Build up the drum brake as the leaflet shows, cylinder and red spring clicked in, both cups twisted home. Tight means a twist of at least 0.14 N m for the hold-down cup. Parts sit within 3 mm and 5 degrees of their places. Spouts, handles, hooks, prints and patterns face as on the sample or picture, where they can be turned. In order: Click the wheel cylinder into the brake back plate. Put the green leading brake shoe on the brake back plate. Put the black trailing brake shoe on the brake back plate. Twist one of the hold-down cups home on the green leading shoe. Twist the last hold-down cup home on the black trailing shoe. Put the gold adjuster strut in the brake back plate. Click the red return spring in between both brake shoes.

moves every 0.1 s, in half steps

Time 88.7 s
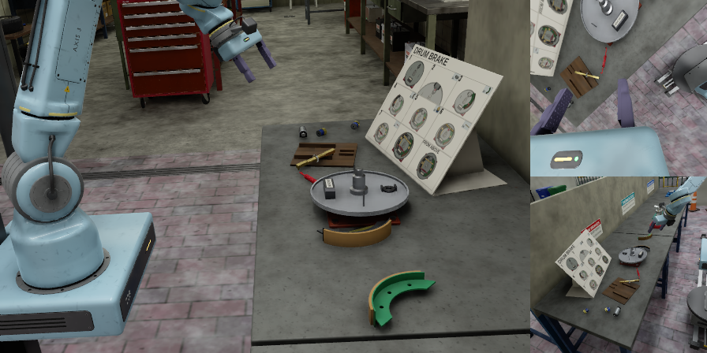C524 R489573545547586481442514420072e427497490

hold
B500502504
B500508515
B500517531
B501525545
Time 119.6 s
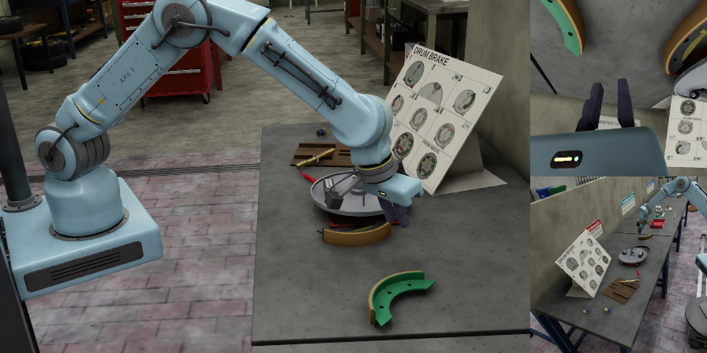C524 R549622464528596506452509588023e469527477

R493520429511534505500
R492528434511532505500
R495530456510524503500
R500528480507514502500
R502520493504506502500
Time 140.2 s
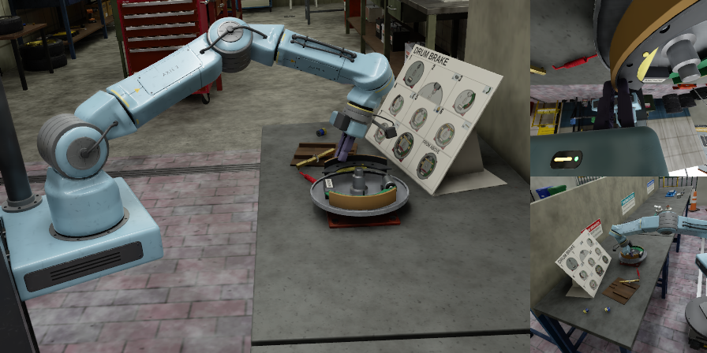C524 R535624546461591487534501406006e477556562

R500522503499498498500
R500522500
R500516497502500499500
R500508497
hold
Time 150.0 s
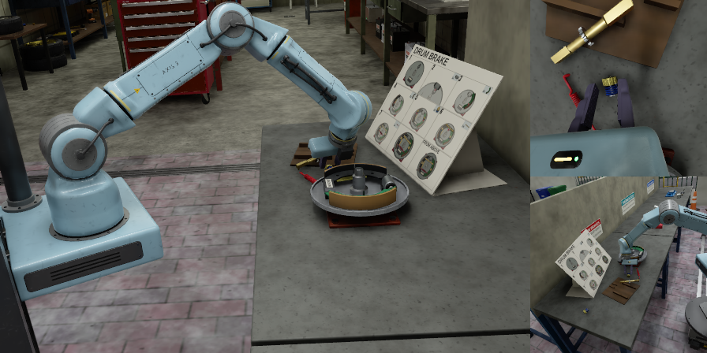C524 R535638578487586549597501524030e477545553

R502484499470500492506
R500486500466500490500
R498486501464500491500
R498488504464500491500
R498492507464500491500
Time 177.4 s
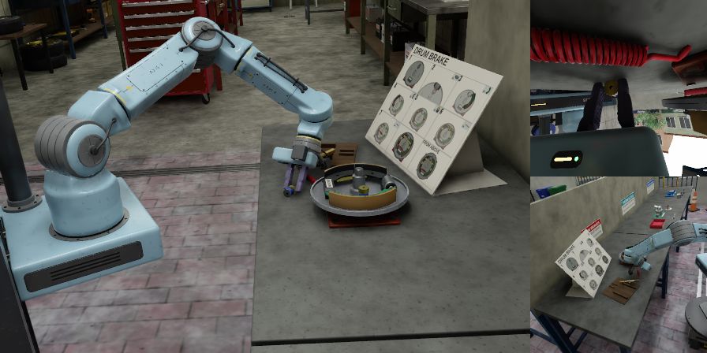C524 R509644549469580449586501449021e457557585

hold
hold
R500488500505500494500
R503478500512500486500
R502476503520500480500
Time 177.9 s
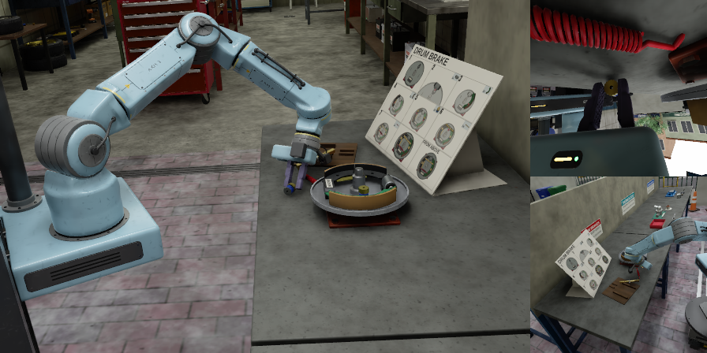C524 R509642549472583451586500450021e456553584

R506480505525500477500
R508478504527500473500
R508476501527500473500
R510472503527502473500
R511468502527502473500
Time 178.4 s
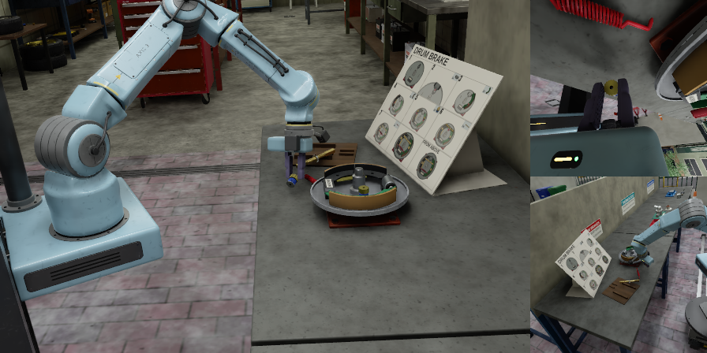C524 R511635550495597475585491448021e450536578

R517466500527502473500
R523462498528504474500
R529458496528504474500
R536454491528504474500
R545456487530506476500
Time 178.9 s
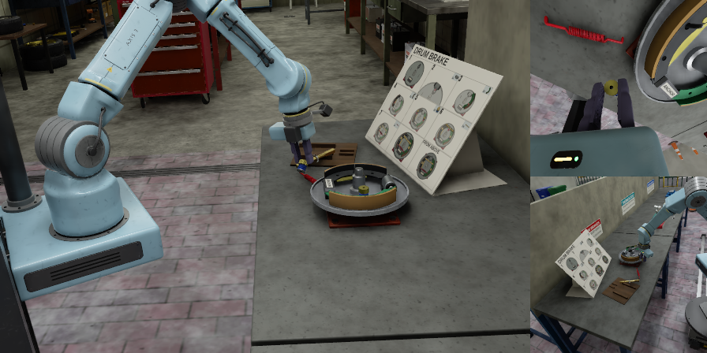C524 R518624549519598501580485442021e448520561

R554460486530506476500
R558466485531506478500
R559472482531504478500
R557480483532504479500
R554484486533504481500
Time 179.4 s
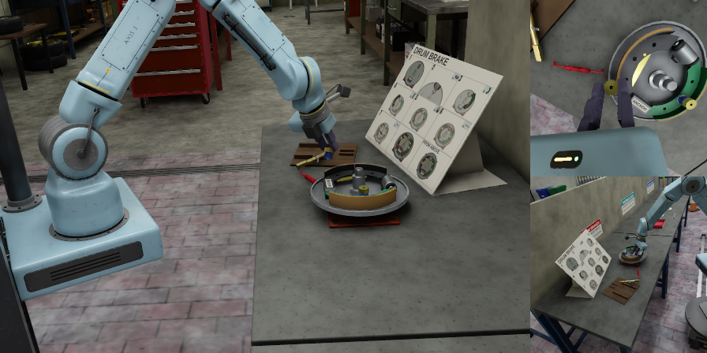C524 R533616545539588527573487433021e456513539

R546492489534500482500
R540498491534498482500
R536500491536498481500
R529502496534498482500
R520510497528498484500
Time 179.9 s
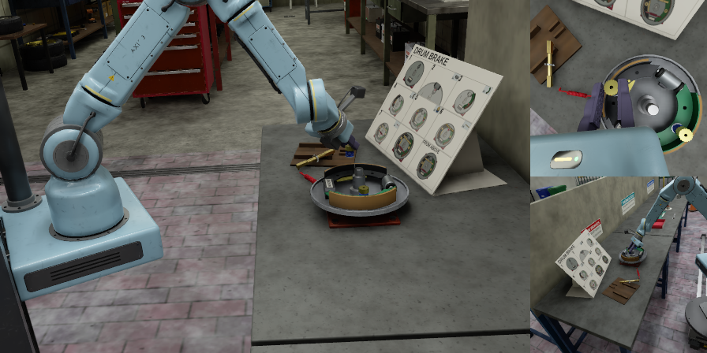C524 R544615543552568552572498431021e465517524

R513514498522498489500
R506512498512500493500
R502506499
hold
hold
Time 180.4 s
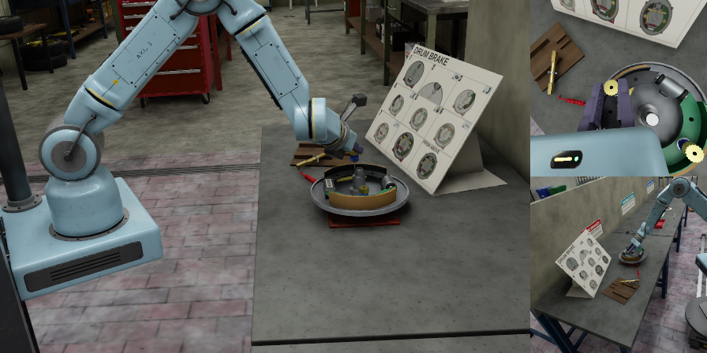C524 R546617543556559558572501431021e470521521

hold
R500506503
R501512504
R501512504
R501508502502500499500
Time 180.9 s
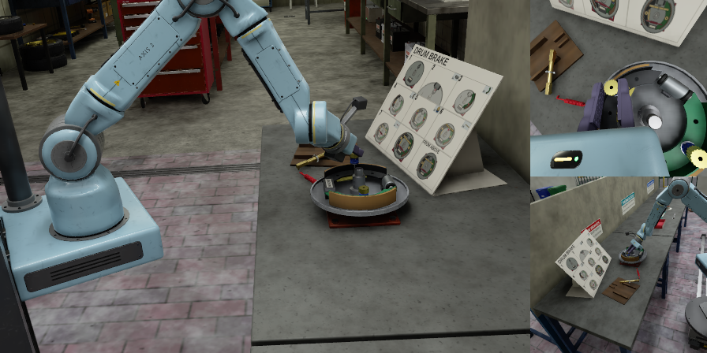C524 R546619543556559558572501431021e471522522

R500508500
R500510500
R500510500
R500510500
R501508502
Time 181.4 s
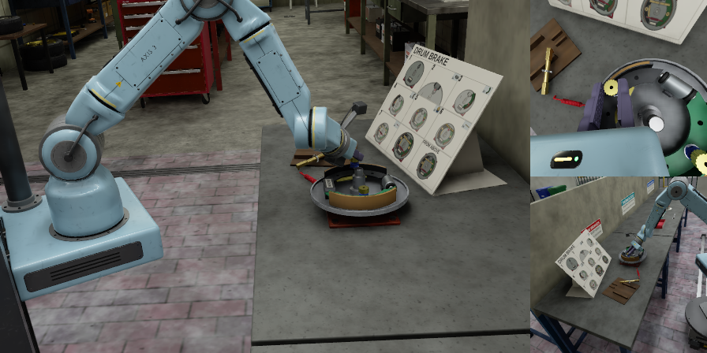C524 R546622543556558559572501430021e472524522

hold
hold
R500506503
R500514503
R500518503
R501516502
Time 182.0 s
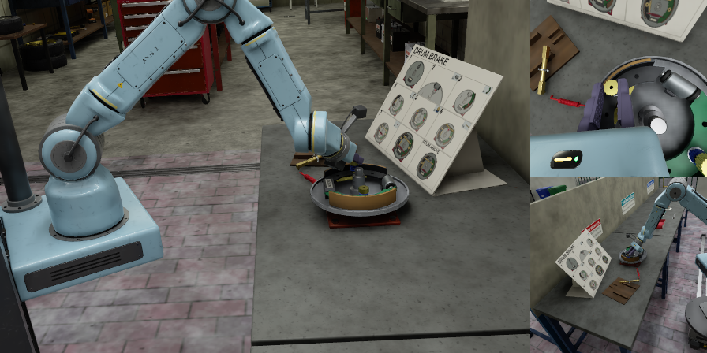C524 R546623543556559558572501430021e474525522

R500510503
R500508503
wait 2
R500510503
R500512503498502501500
R498512501498516501500
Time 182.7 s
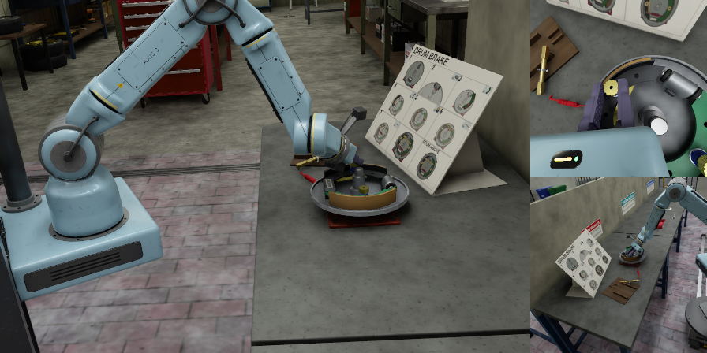C524 R546624543557558558571501430021e474526522

R498512501498530501500
R498512501498536501500
R498512501500536503500
R497512500500536503500
R497512500498538504500
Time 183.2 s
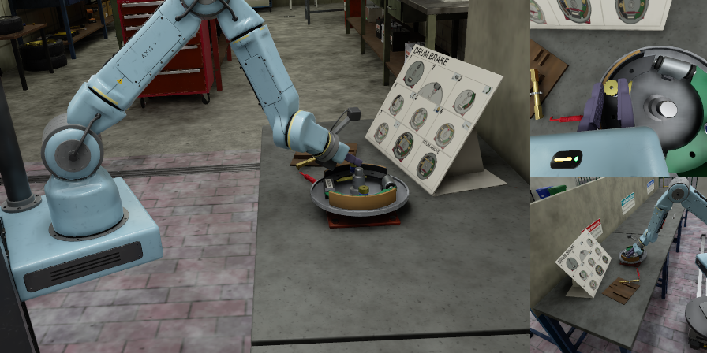C524 R546624542573557538546501411021e470524533

R498512501498538504500
R498512501500536503500e480510571
R497512502500536503500e475518585
R496512501500538503500e471528596
R496512501500538503500e465538605
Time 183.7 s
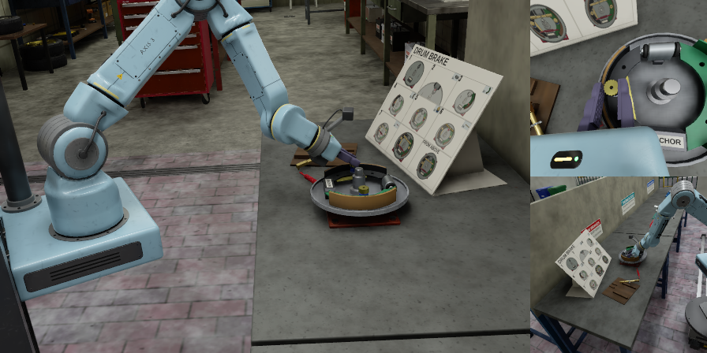C524 R545624541581558510512500401021e462527554

R496514501500538503500e459556621
R496512501500538503500e453572626
R497512502498538504500e452576611
R497512502498536504500e459570587
R497510502498536501500e468562565
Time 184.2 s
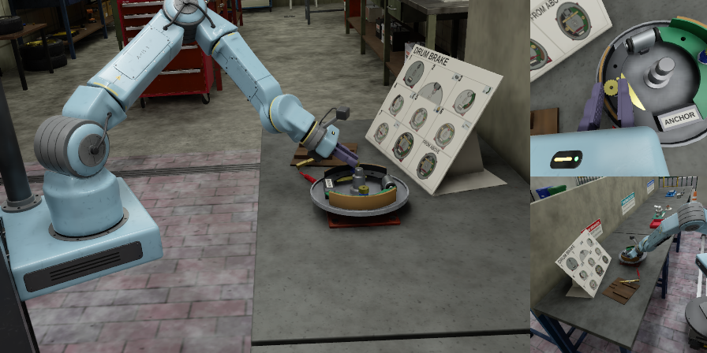C524 R544625541579558483479500402021e450542582

R497510502498538501500e475548548
R497510502500538503500
R497510502500536503500
R497510502500536503500
R497508502500538503500
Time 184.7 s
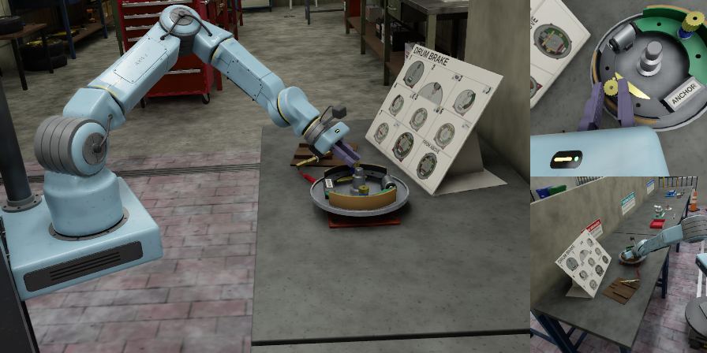C524 R543625541567558454444500417021e446550590

R497506502501538502500
R497506502501536502500
R497504502501536502500
R497502502501538502500
R498502504501538502500
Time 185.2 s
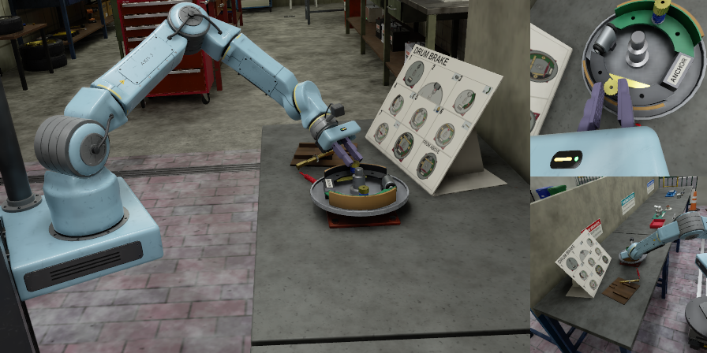C524 R542625541547559434419500441021e452548585

R498502504500538500500e551484448
R498502504500538500500e557486439
R498502501500538500500e562494432
R498502501501536502500e561500434
R500500500501524502500e541502455
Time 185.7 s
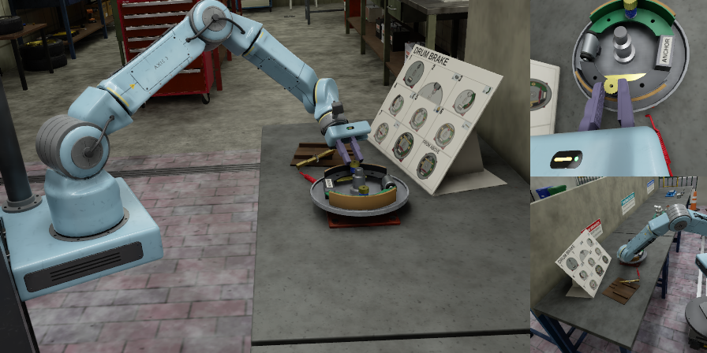C524 R541625543522559422404499472020e466545569

hold
hold
hold
R500502497500504497510
R500502497500504497509
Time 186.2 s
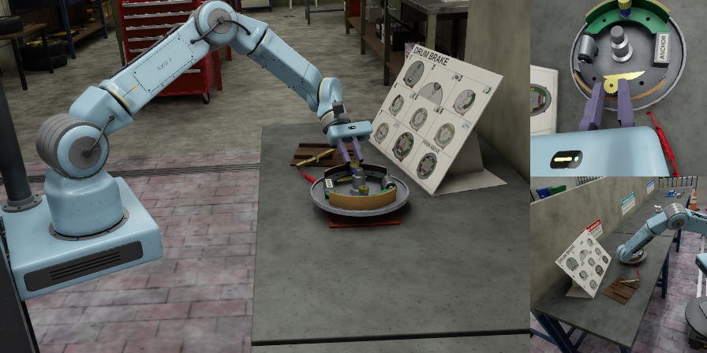C524 R541625543520559422403499475024e468545567

hold
hold
R502500499
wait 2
R499494498
R496488498e498482484
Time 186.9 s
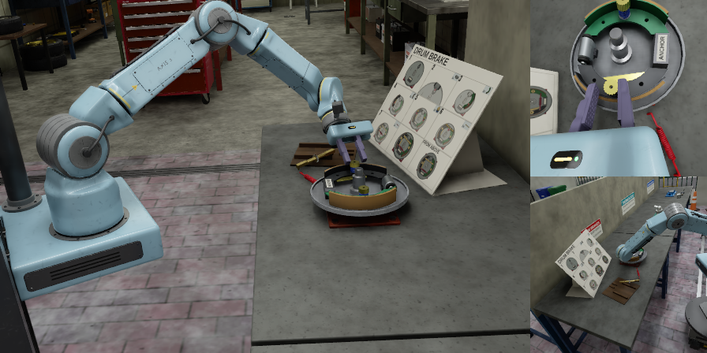C524 R541624542519559421403500476029e468545567

R496482501508498501500e501466467
R498478504518496501500e497456462
R497482512528494502500e494450458
R494492522533492501491e497450445
R494496526536492501500e498454442
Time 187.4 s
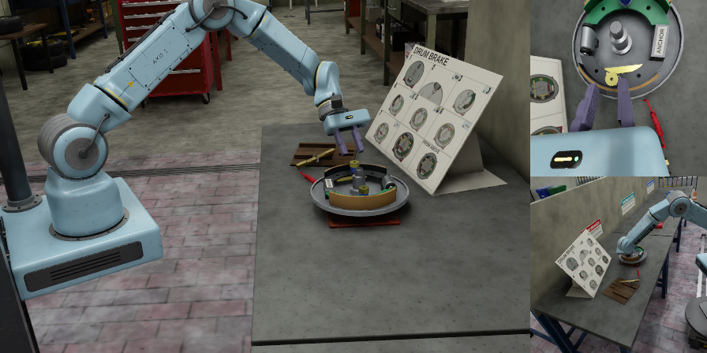C524 R539620546522575437404504472027e467534556

R492498530537490503500e499458441
R490498534537490503500e501462440
R490498537536490501500e502468439
R487502544534488502500e506476436
R485502551535486504500e510482436
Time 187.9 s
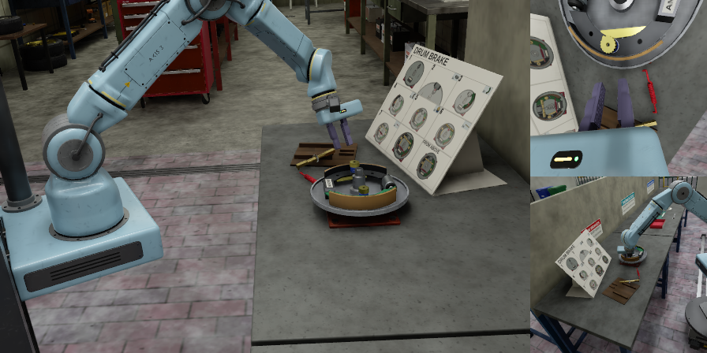C524 R536620557524591468407512464020e468525540

R482502557535486507500e512490445
R479504567533484508500e515500449
R475508575533482511500e524510448
R474510576532482514500e532522449
R474512573529484516500e541538451
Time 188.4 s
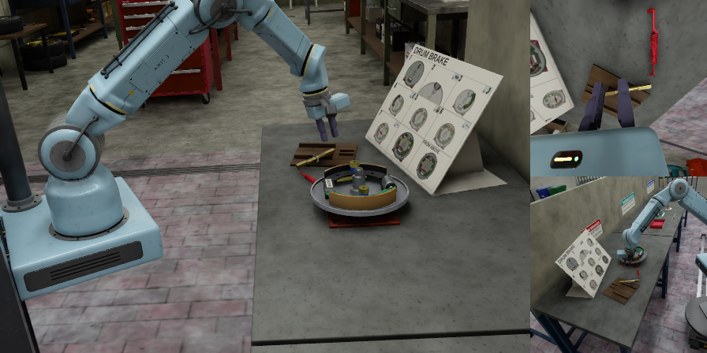C524 R530621576517598500412515454020e473526526

R476516569527484520500e547552453
R478520561526484523500e551562455
R481524549525488524500e548568457
R488526534523490521500e545570460
R493526520516494515500e536562464
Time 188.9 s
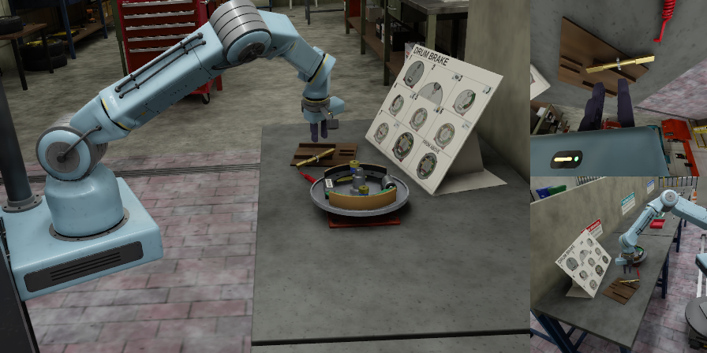C524 R525626589497597523416510447020e486542515

R496518508509496509500e522542476
Re511522487
R498502501
hold
hold
hold
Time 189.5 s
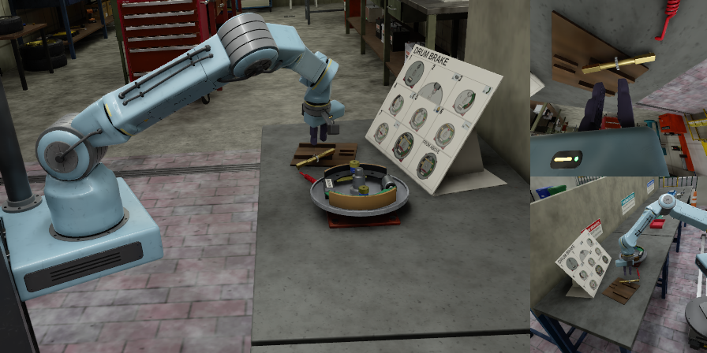C524 R524628590494597525416509446020e489548512

R495512504495504494500
R490524507489508488500
R490530510490506490500
R498532504
R501530502
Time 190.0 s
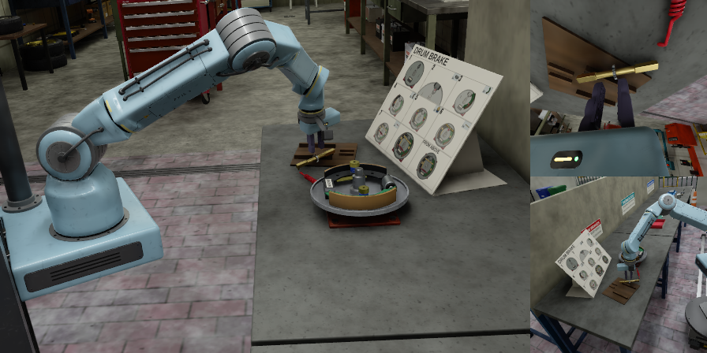C524 R523634591501598520415511449020e488546517

R502526503
R504520505
R505512504500500500480
R502504503
R501502502
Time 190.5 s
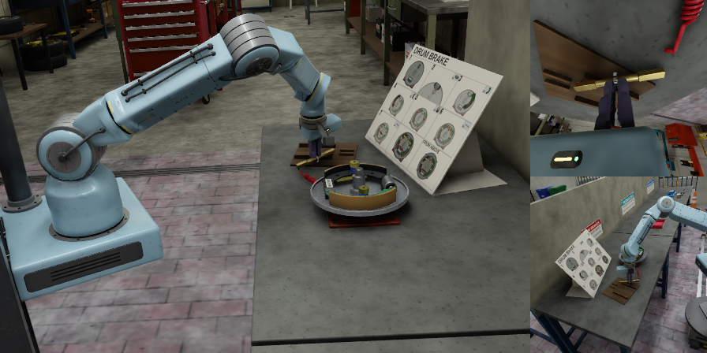C524 R524639592501598520415511449004e489549519

hold
hold
R502482499499498498500
R503460498499494496500
R506438488499486488500e483462480
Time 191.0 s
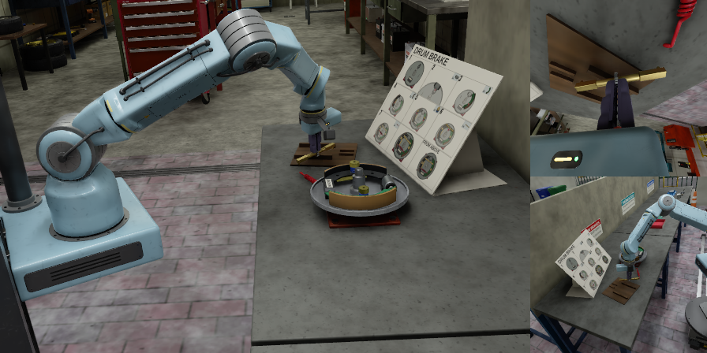C524 R524633592503598519417513446003e488547518

R514428475497478482500e479456468
R523428454495472479500e477456458
R530436439493470480500e480464448
R535448425491470484500e484476440
R538458416488468487500e487486438
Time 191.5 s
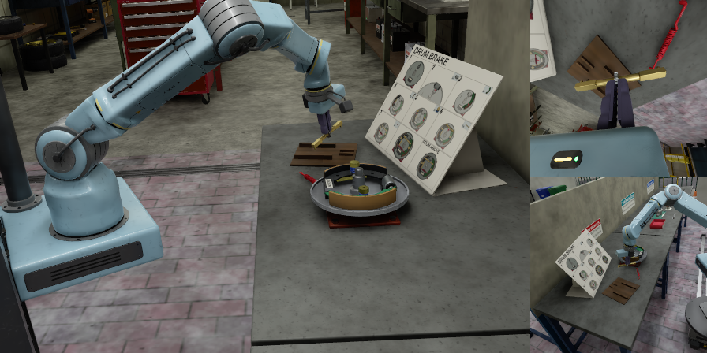C524 R532616576516597516438522425003e483537506

R540470409487468489500e491498437
R543476407487468492500e494504438
R542484405486466495500e498512440
R541492406486466498500e500520443
R541500403486466501500e504528448
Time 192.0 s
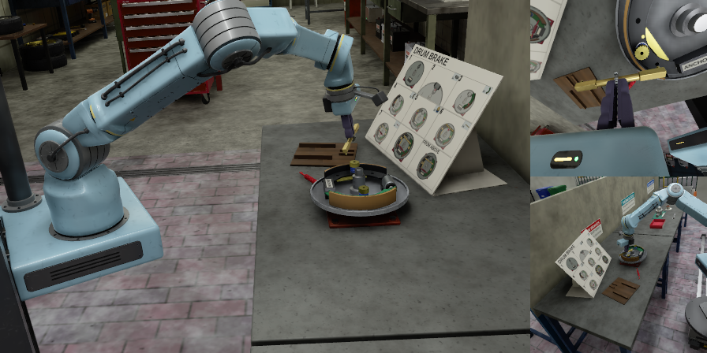C524 R542611554518598510463516409003e481538489

R539506405486468505500e506534454
R537514411487468509500e510540463
R533522416488468514500e516546474
R527532431490472517500e521550485
R520542446493476518500
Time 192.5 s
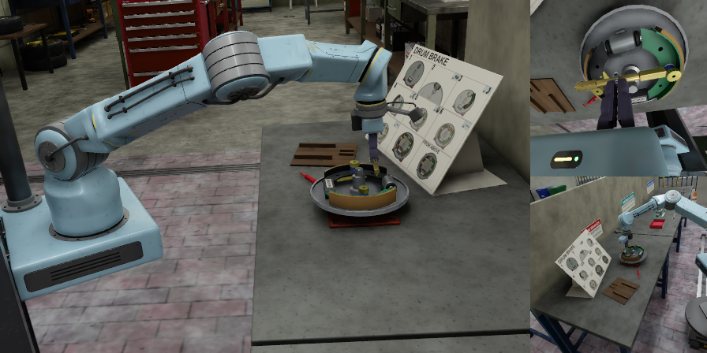C524 R553617529504600503493503400003e485550480

R510542470495484514500
R505534489498492507500
R502518499
R500508500
hold
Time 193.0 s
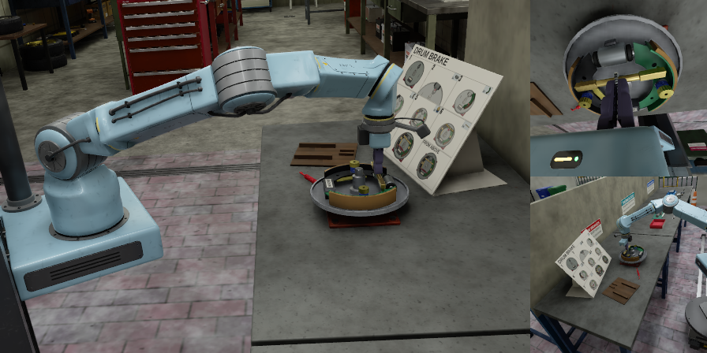C524 R554624526500600501499501400003e488556480

hold
hold
R498510501
R497518502498502501500
R497520502
R498514501
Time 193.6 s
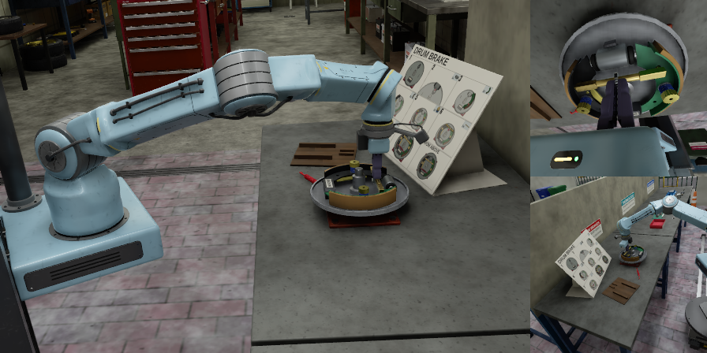C524 R553627527499600500498500400003e488557480

R500512500
R502510499
R500506500
hold
hold
R500504500500500500506
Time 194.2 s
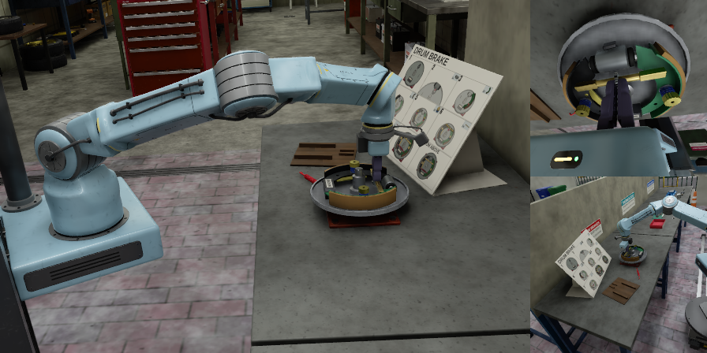C524 R553628527499600501498501400003e489558480

R500502500500500500510
R500500500500500500507
hold
hold
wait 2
R500494497
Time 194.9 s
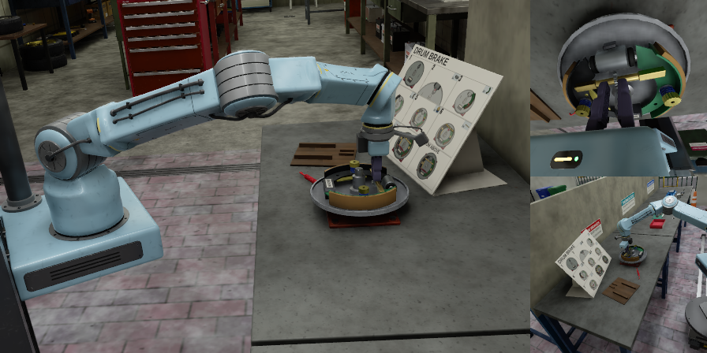C524 R553628527499600501498501400013e488558480

R501486494
R499468496
R497456500500500497500e489478495
R493460508502496486500
R488474514504492472540
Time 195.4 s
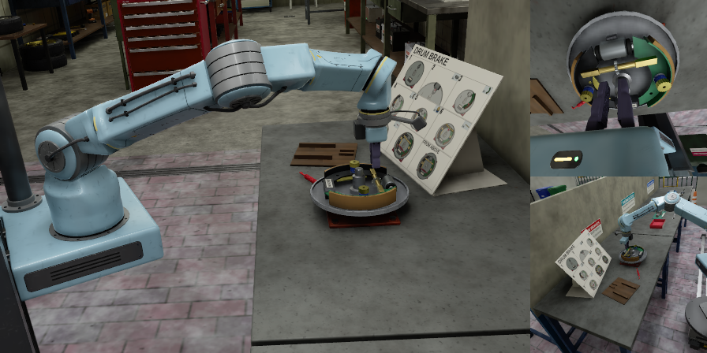C524 R552620526504600501499501400013e486553478

R479486523504488465540
R471492531504486465540
R455498543504482468540e471470474
R440502554502478472538e477474482
R427510563500474480500e486476498
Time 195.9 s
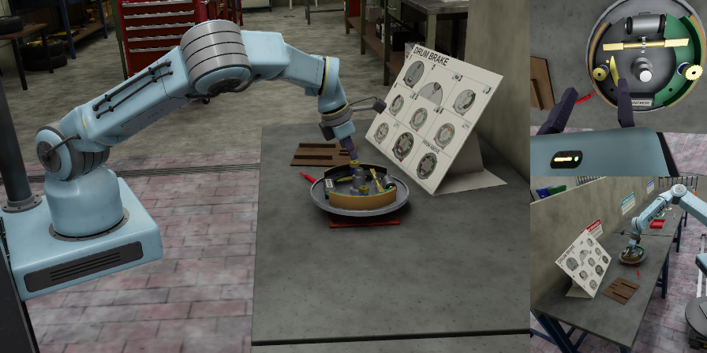C524 R542618536533594508515503401063e478544471

R423516568499472488500e494482509
R422524569500472493500e505494516
R426532569501472494500e513506518
R442540560503474490500e519522513
R458546548506478488500e523536508
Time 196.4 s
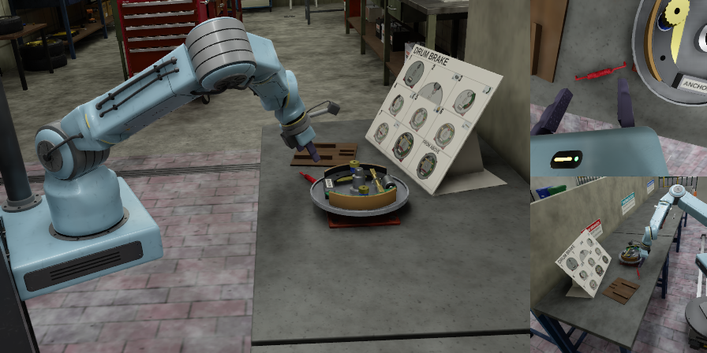C524 R522625554539590518540501408072e480544475

R480542530506486488500e521540502
R495534516506492491500e518538497
R502520506502496496500
R503508500
hold
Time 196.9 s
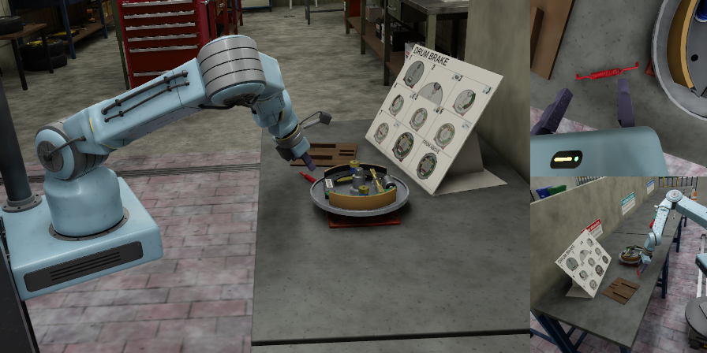C524 R519633558543587524547501412072e483551475

hold
hold
R510520500
R517540500500498500500
R516544501e517544500
R510534503e514538499
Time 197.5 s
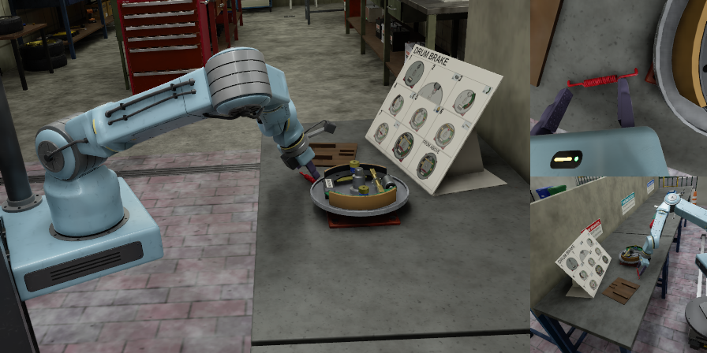C524 R522639558543587524548501412072e486557475

R504524505
R502514506500500500460
R499506506500500500460
R500502503500500500460
R498502501500500500460
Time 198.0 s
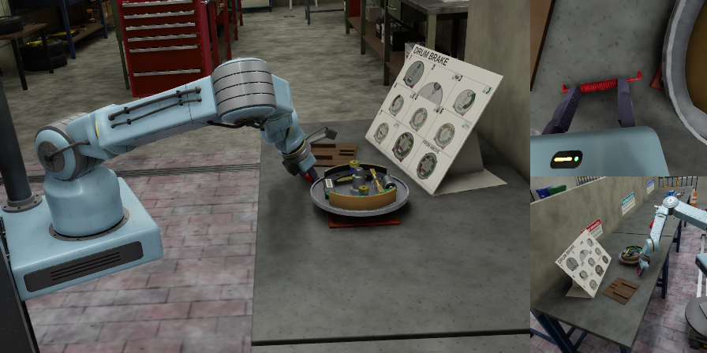C524 R522643560543587524548501412054e488560476

R498500501500500500460
R498500501500500500490
R500500500500500500490
R500500500500500500490
hold
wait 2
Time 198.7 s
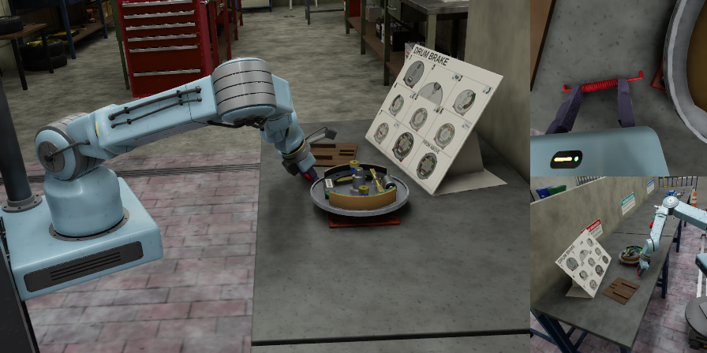C524 R522643560543587524548501412053e488560476

R500484500499496498500
R500470500495492496500
R500468500488484494500e491470504
R502476499482474493500
R502480496480470493500
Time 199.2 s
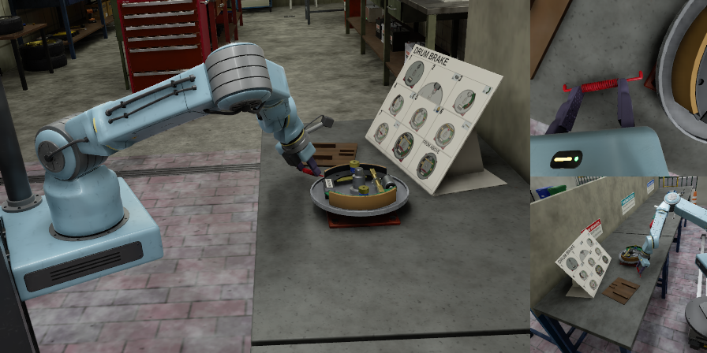C524 R522636560544587523560490421053e486554477

R500478497479468491500
R500478497479468491500e491476504
R502478496480468493500
R504480495480468493500
R502480493481470491500
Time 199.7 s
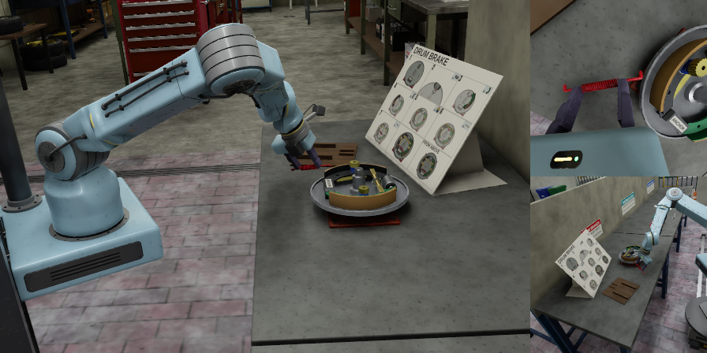C524 R523630558545587519579471446053e483547479

R502480493480470493500
R503480490480468493500e490482500
R503482490480468493500e492488496
R505482489480470493500e490486497
R505480489478470494500e490484500
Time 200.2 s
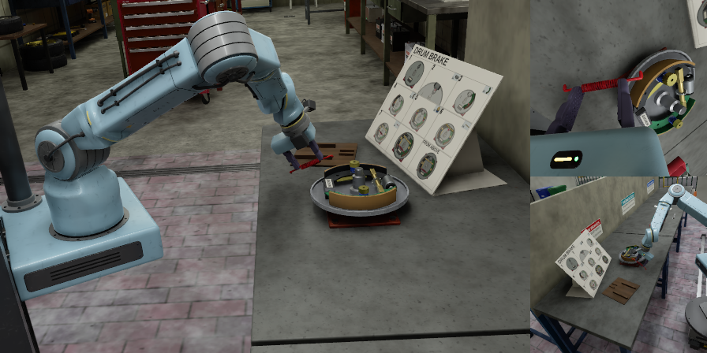C524 R524625556546587516588457479053e480542479

R505480489478468494500
R505484486480468493500
R505484486478468494500
R507484485478470494500e491490494
R507486485478470494500e493496490
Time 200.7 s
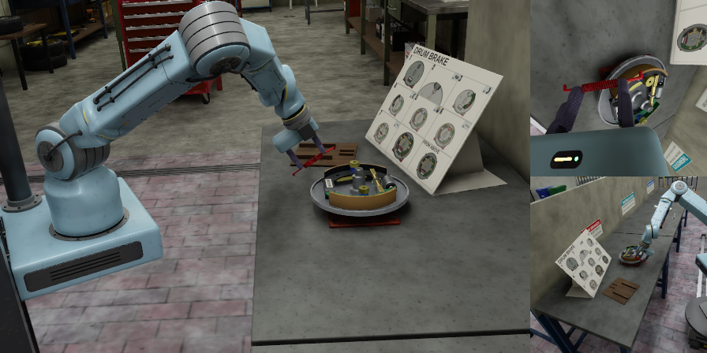C524 R525621552548587513586451515053e477538478

R507488482478468494500
R507488482479470495500
R507490482479470495500
R507492482478470496500
R506492481476468495500e496500488
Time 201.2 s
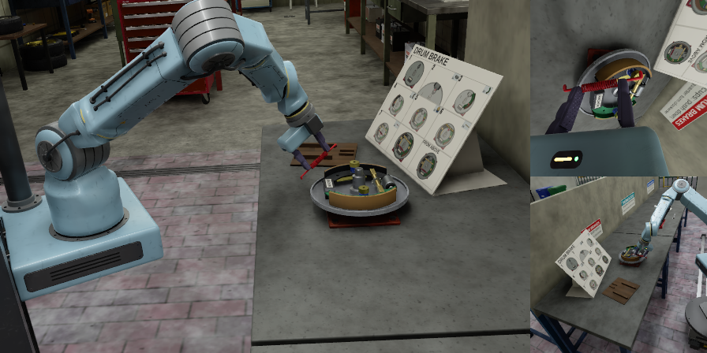C524 R527618547549587509574453549053e475536476

R507492480476468495500e495504484
R507496480479470495500
R509496481478470496500
R507496480478468496500
R507498480478468496500
